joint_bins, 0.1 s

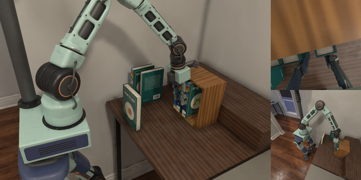R joints -29 37 -27 105 31 32 -22, 565 78 124, 20 3 -98, 11 -99 0, 38. Torso joints 359. Base. Camera 5 -720 752, 32 79 -53, 93 -37 2

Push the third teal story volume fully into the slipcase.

127 126 127 130 127 128 129 97 128 128 128 128
